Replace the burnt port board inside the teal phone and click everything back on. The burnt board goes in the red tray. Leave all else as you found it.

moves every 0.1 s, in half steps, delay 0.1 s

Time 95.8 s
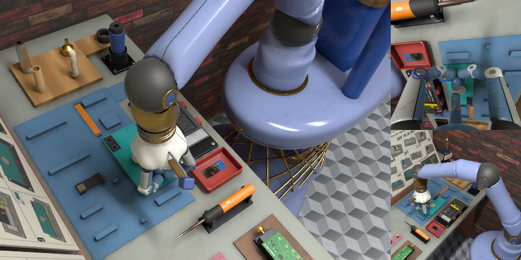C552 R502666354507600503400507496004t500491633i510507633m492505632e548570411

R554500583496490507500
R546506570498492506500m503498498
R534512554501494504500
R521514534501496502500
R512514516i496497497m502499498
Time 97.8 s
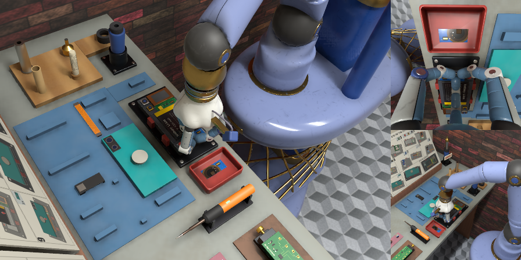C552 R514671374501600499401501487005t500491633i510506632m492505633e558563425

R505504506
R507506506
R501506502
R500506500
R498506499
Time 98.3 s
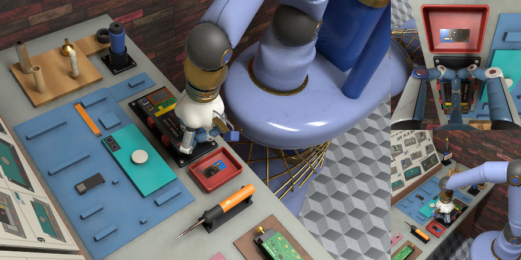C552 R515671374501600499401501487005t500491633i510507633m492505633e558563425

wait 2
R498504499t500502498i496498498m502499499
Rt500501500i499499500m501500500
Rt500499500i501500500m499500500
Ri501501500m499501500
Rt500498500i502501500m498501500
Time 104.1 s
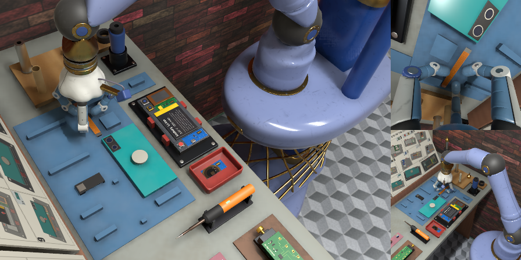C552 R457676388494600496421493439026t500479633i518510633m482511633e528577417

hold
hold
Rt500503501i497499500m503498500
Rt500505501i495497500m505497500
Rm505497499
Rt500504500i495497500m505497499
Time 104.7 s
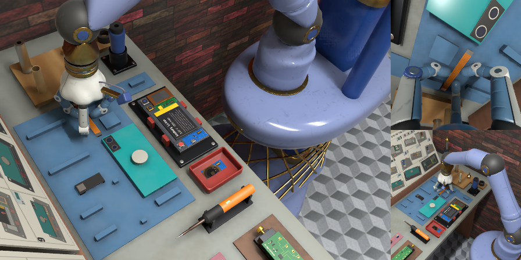C552 R457677388494600496421493439019t500483633i515509633m485509633e527577417

Rt500504500i496498500m504497500
Rt500500499i498499499m501499499
Ri499499498m501499498
hold
hold
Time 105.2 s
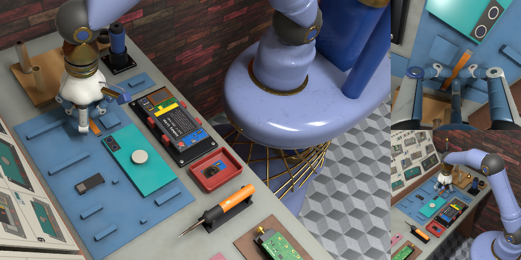C552 R457677388494600496421493439013t500484632i511507632m489507631e527577417

Rt500501500i499499500m501499500
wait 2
R500496500
R500492500
R500482500t500501500
R504472501t500501500
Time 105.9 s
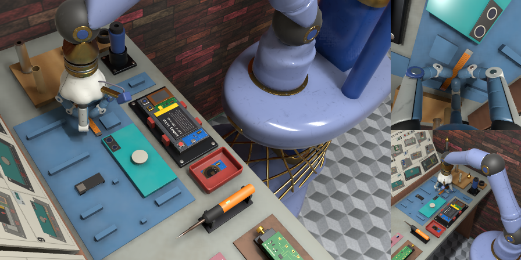C552 R457676388494600496421493440011t500485632i510506632m489506631e528577417

R515458500
R529452500
R552460501t500501500
R575474502
R591486502
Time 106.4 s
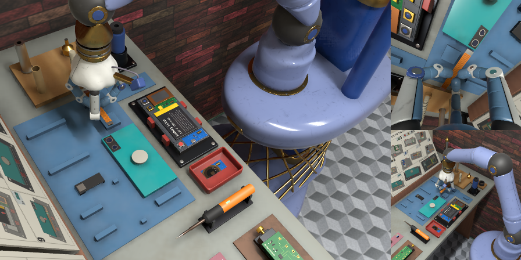C552 R468666388494600495421492440010t500486632i510506632m489506631e539569422

R600496501i499499500m501499500
R602500501
R602500501
R602500501t500501500
R596502502499498498500
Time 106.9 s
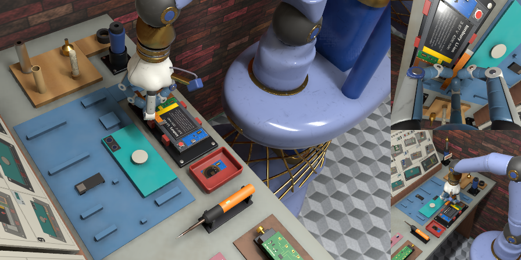C552 R495666389493600495421492440009t500486632i510506632m490506632e557562432

R579506501
R563510500
R537514501t500502499
R516516501
R506512500
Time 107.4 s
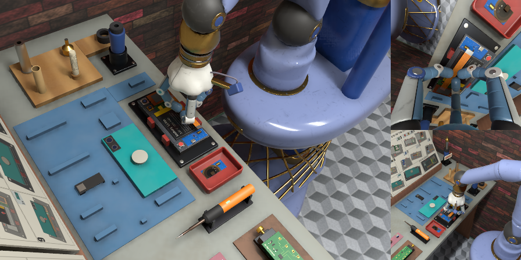C552 R509668389494600494421492439009t500486632i510506632m490506632e564561437

hold
hold
hold
R498502499505500497500
R496506499507502496500
R496508499507502496500
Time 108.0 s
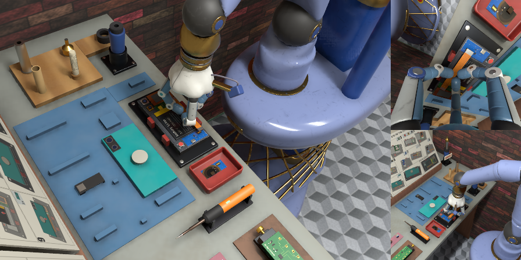C552 R509669389495600496421494439009t500486632i510506632m490506632e563561436

R498508501507502498500
R498508499
R498506499
hold
Rm501499499
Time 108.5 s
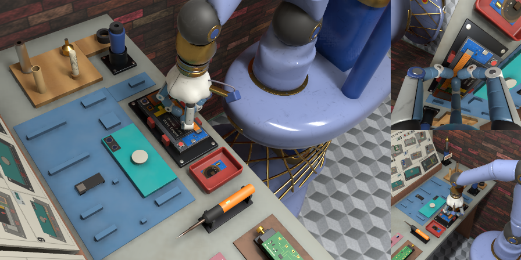C552 R509671389497600500420498440009t500486631i510506632m490506632e560561433

R498504499t500499501i501500500m499500500
Rt500496501i505502501m495503500
Rt500493501i508504501m493504501
Ri508504501m493504501
Rt500493502
Rt500497501i505503501
Rt500500501i504502502m497501501
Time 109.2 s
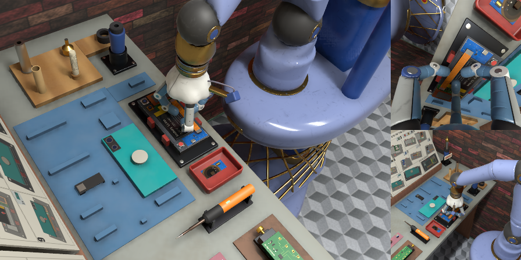C552 R509671389497600500420498440025t500478633i517510631m483510632e560561433

Rt500501500i504502502
hold
Rm498501501
Ri503501502
Ri502501503
R500500500
R500492500m499501501
R501484502
R507486506501500498500i501500500m501500500
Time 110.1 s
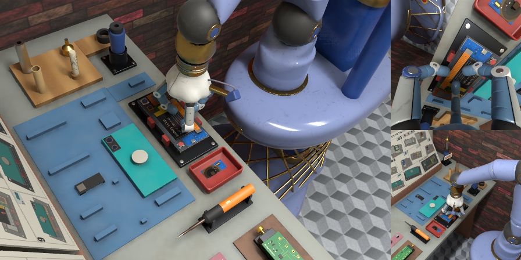C552 R509669389497600500420498440028t500479633i520511634m481511633e561561434

R512496510499500496500i499499499
R514506510499500496500i498499499
R512508510501500496500i498499499
R508508507
R503508503
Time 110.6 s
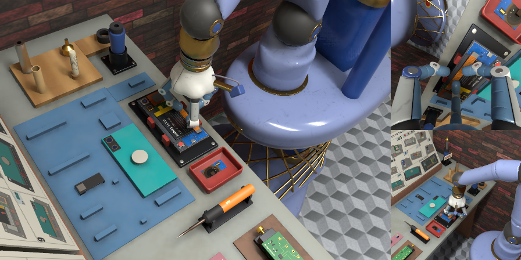C552 R512670391500600500420500440026t500479633i518510633m482511633e562561435

R500506500
R500510500m500499500
R500512500i500501500
R502514501i500501501
R502516501
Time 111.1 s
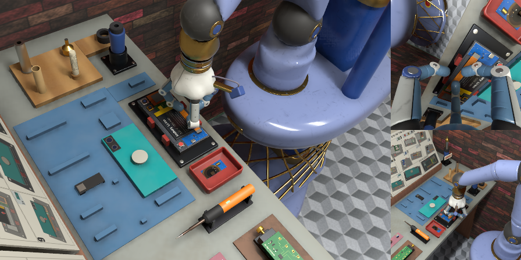C552 R512671391499600500420500440025t500479633i518509631m482510631e562561434

R502516501i500502503
Rm501501503
hold
R502508501i500503504
R502500501m501501504
R502494501i500503504
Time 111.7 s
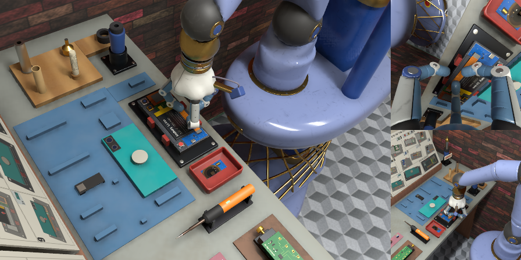C552 R512671391499600500420500440025t500479633i517510632m482511633e562561435

R500490500
R500492500m500500501
Ri500499499m500499499
Ri500498498m500499498
Ri500498498
R498498499
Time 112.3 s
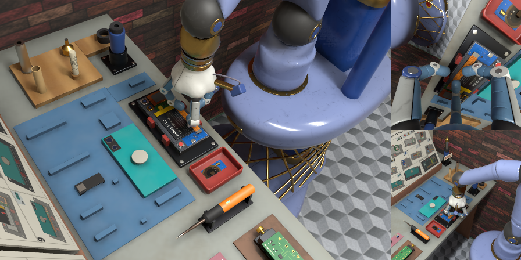C552 R512669391500600501420500440025t500479633i518511633m483510633e562561435

R497492497
R493486494t500498500i502501500m497502500
R479484481t500496500i503502500m496502500
R460486465t500497500
R443494447
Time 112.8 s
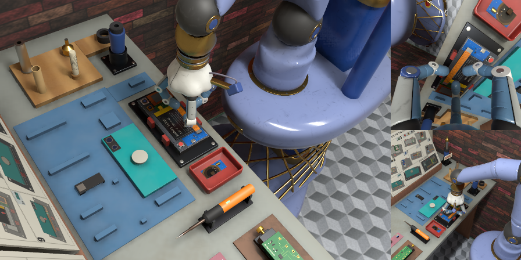C552 R507666387500600501420500440031t500476633i520512633m480512633e560561432

R433498438498498499500
R426502432
R425502431
R423502429e444540435
R421502430
